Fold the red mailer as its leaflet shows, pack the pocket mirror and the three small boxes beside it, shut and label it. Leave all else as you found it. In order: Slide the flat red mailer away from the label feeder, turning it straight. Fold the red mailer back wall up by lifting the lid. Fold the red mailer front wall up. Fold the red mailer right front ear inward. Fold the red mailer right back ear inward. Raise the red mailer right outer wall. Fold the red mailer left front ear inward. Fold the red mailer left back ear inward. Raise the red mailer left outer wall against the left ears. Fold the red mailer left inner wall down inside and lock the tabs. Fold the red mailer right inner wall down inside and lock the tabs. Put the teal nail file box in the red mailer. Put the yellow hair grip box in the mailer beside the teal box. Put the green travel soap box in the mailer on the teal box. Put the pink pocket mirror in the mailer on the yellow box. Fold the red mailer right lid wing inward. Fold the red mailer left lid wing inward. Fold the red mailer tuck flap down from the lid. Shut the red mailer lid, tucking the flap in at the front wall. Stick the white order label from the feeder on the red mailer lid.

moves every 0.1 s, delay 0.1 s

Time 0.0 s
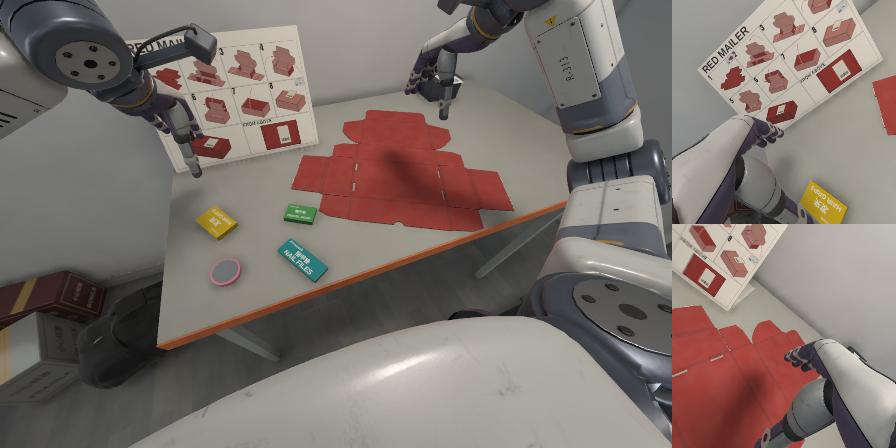C554 R547555370500600500464500593096t515488623i521606624m504606625r487607622l472604602e610561317 L436562337500600500536500407096t515512623i521394624m504394625r487393622l472396602e380539268 E479553

hold
R500499500 L500499500
R500496500e500496500 L500496500e500496500
R500491500e500491500 L500491500e500491500
R500487500e501486499 L500486500e500486500
R500483500e501483499 L500483500e500483500
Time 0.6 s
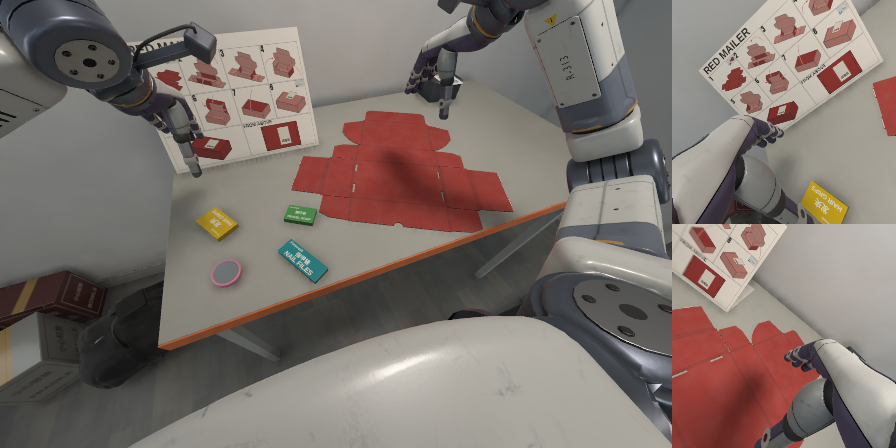C554 R547555370500600500464500593096t515488623i521606624m504606625r487607622l472604602e610561317 L436562337500600500536500407096t515512623i521394624m504394625r487393622l472396602e380539268 E479553

R500479500e500479500 L500479500e500479500
R500475500e499477501 L500475500e500476500
R500471500e498475502 L500471500e501474500
R500474500e498477502 L500474500e501477500
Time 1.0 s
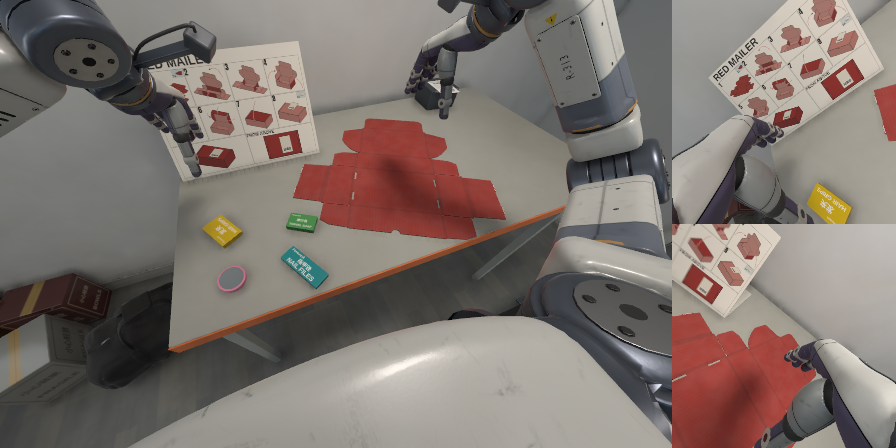C554 R547554370500600500465500593096t515488623i521606624m504606625r487607622l472604602e610561317 L436562337500600500536500407096t515512623i521394624m504394625r487393622l472396602e380539268 E479553

R500479500e499481501 L500480500e500481500
R500482500e500481500 L500482500e500481500
R500481500e500481500 L500481500e500481500
R500482500e500482499 L500482500e500482500
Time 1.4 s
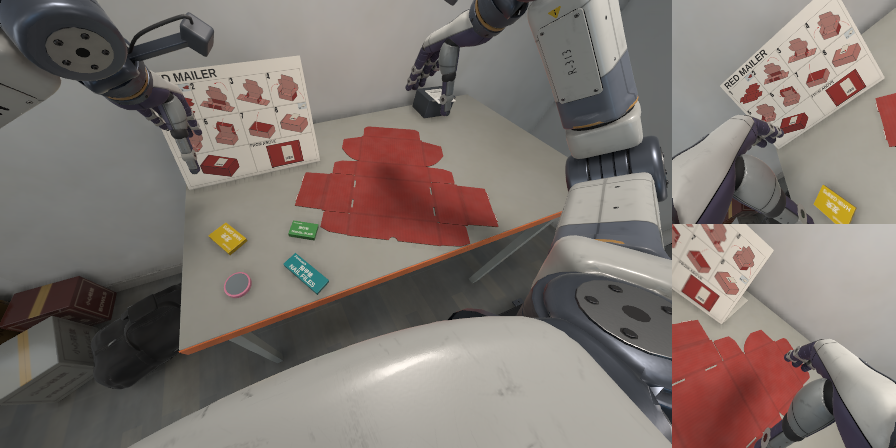C554 R547553370500600500464500593096t515488623i521606624m504606625r487607622l472604602e609560318 L436560337500600500536500407096t515512623i521394624m504394625r487393622l472396602e381538268 E479553

R500480500e500480499 L500481500e500480500
R500478500e501477499 L500479500e500478500
R500478500e501477500 L500478500e500477500
R500480500e500480500 L500479499e500479500
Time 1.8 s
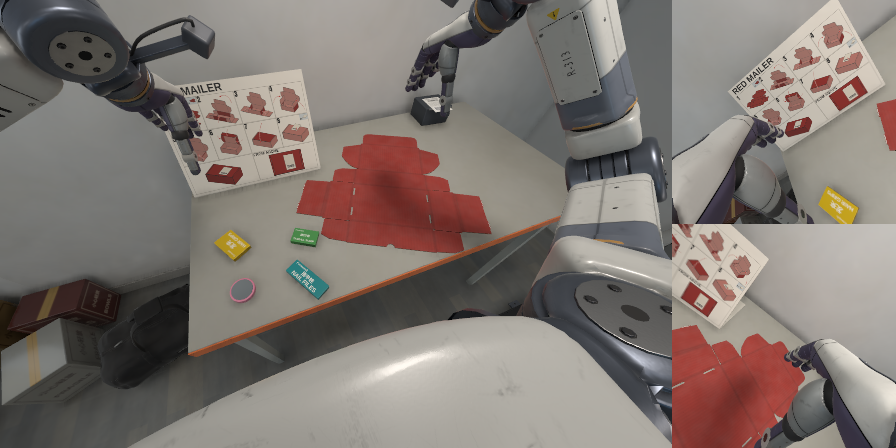C554 R547553370500600500464500593096t515488623i521606624m504606625r487607622l472604602e609560318 L436561337500600500536500407096t515512623i521394624m504394625r487393622l472396602e380538268 E479553

R500478500e499479500 L500477500e500478500
R500477500e500477500 L500476500e500477500
R500477500e500477500 L500477500e500477500
R500479500e501478500 L500479500e500478500
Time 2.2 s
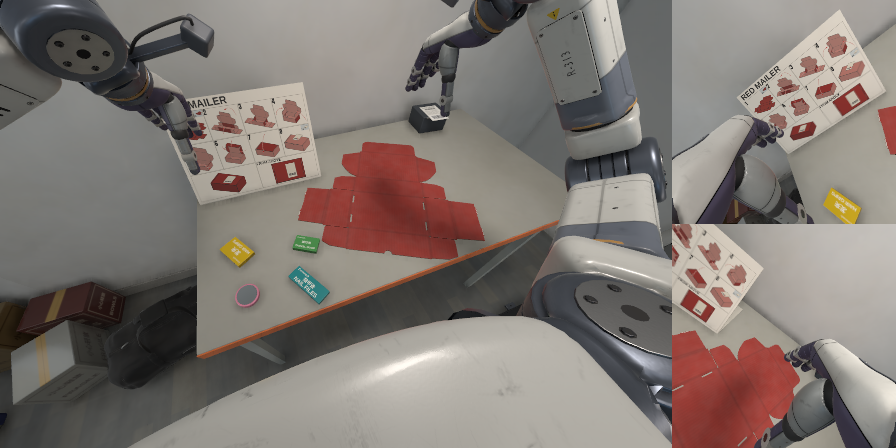C554 R547553370500600500465500593096t515488623i521606624m504606625r487607622l472604602e609559318 L436561337500600500536500407096t515512623i521394624m504394625r487393622l472396602e380537268 E479553

R500479500e500480500 L500480500e500480500
R500480500e500480500 L500481500e500480500
R500480500e500480500 L500480500e500480500
R500481500e500480499 L500481500e500481500
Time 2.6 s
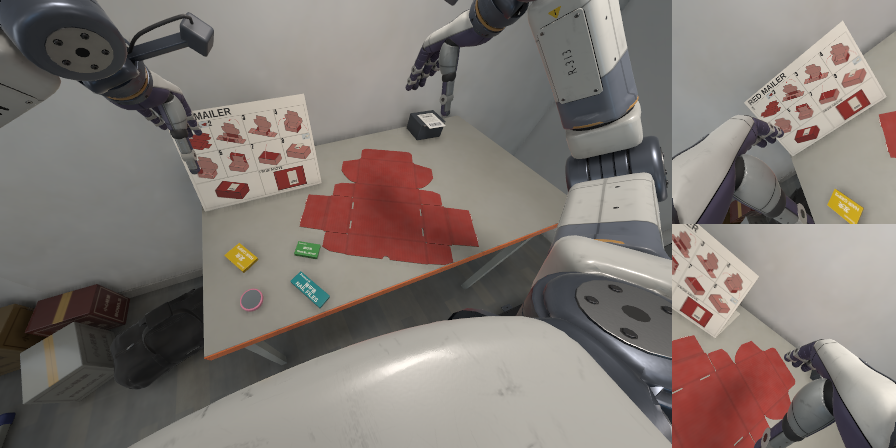C554 R547553370500600500464500593096t515488623i521606624m504606625r487607622l472604602e609560318 L436560337500600500536500407096t515512623i521394624m504394625r487393622l472396602e380538268 E479553

R500478500e500478500 L500477500e500478500
R500479500e500478500 L500479500e500478500
R500479500e500479500 L500479500e500479500
R500480500e500479500 L500480500e500480500
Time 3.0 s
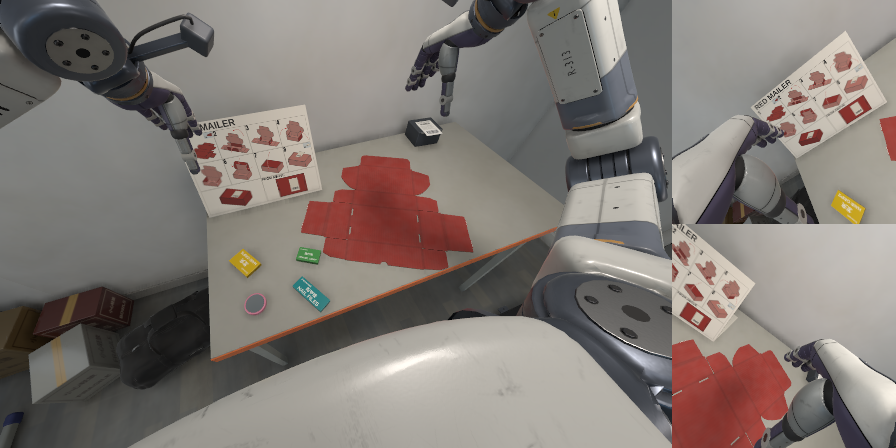C554 R547553370500600500464500593096t515488623i521606624m504606625r487607622l472604602e609560318 L436560337500600500536500407096t515512623i521394624m504394625r487393622l472396602e381538268 E479553

R500480500e500480500 L500480500e500480500
R500480500e500480500 L500480500e500480500
R500480500e500480500 L500480500e500480500
R500480500e500480500 L500480500e500480500
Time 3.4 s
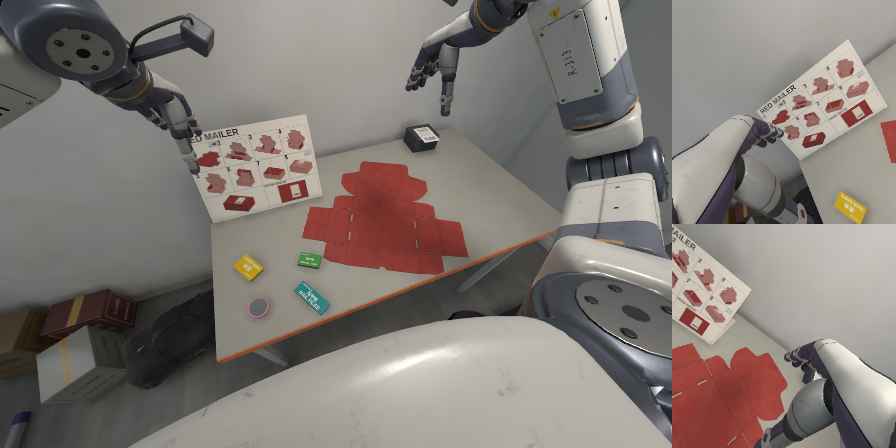C554 R547553370500600500465500593096t515488623i521606624m504606625r487607622l472604602e609560318 L436560337500600500536500407096t515512623i521394624m504394625r487393622l472396602e380538268 E479553

R500480500e500480500 L500480500e500480500
R500481500e500480499 L500481500e500481500
R500484500e502480497 L500484500e499481499
R500488500e503484497 L500488500e499485499
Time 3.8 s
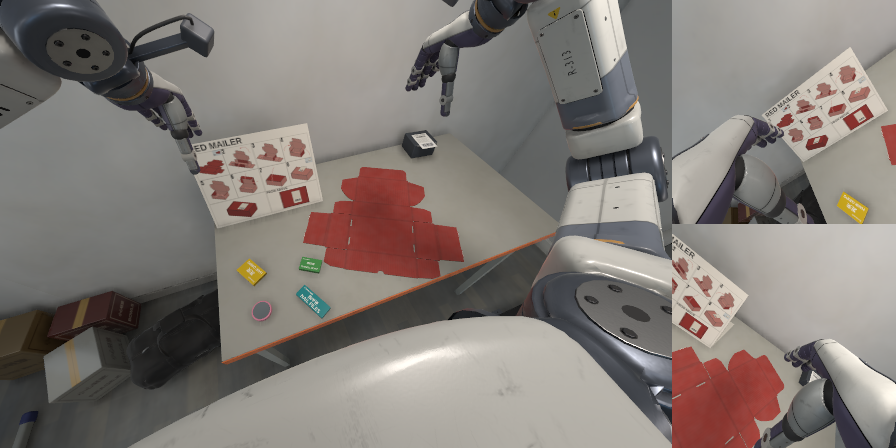C554 R547553370500600500464500593096t515488623i521606624m504606625r487607622l472604602e609560318 L436561337500600500536500407096t515512623i521394624m504394625r487393622l472396602e380538268 E479553

R500493500e502491498 L500493500e499491499
L500497500
hold
hold
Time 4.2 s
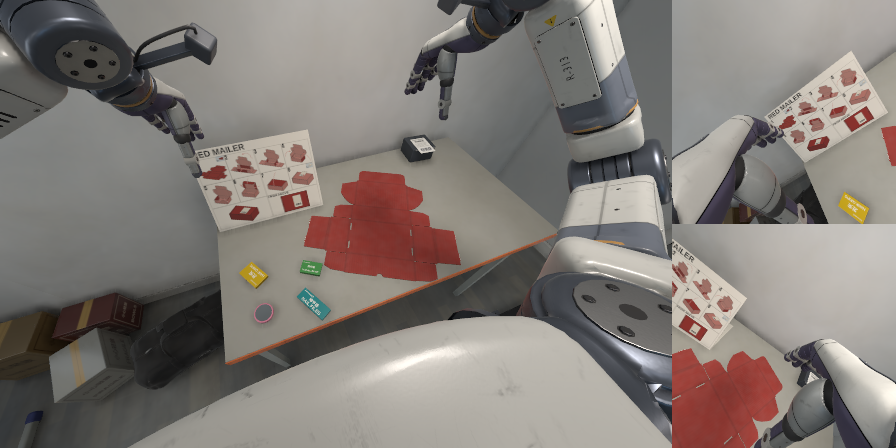C554 R547555370500600500464500593096t515488623i521606624m504606625r487607622l472604602e610560317 L436562337500600500536500407096t515512623i521394624m504394625r487393622l472396602e380539268 E479553

hold
hold
B500499500
B500494500
B500484500
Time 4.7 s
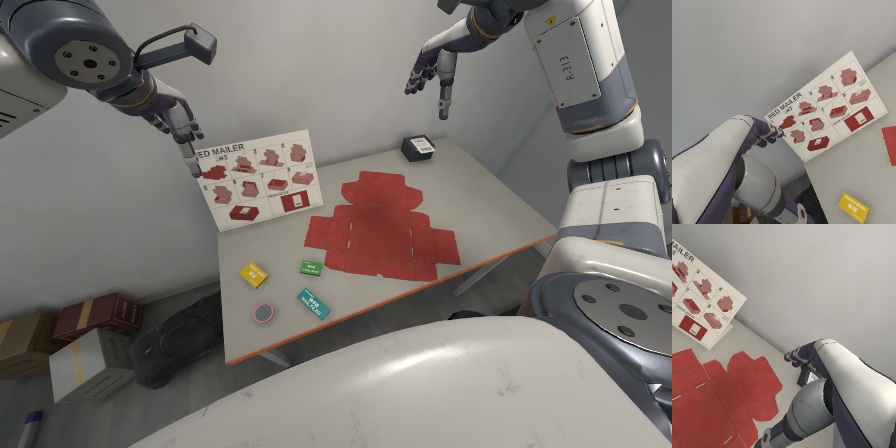C554 R547555370500600500464500593096t515488623i521606624m504606625r487607622l472604602e610561317 L436562337500600500536500407096t515512623i521394624m504394625r487393622l472396602e380539268 E479553

B500473500
B500464500
B499455500
B499447500
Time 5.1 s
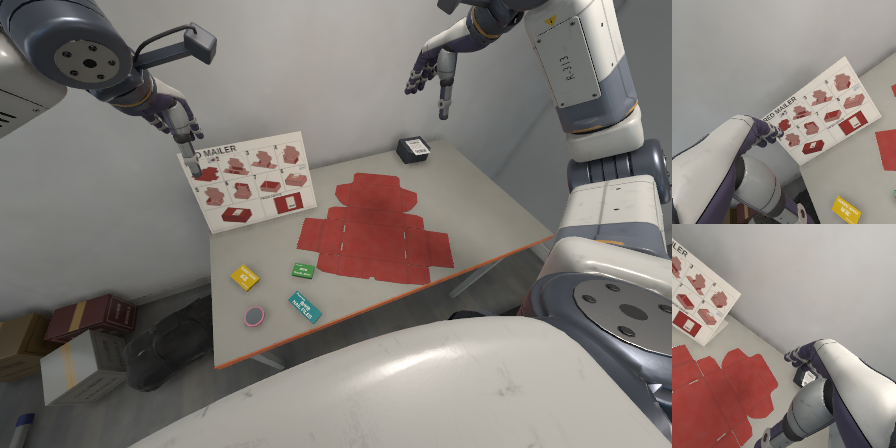C554 R547554370500600500465500593096t515488623i521606624m504606625r487607622l472604602e613561318 L437562337500600500536500407096t515512623i521394624m504394625r487393622l472396602e383539269 E479553

B500441500
B500436500
B499432500
B499430500
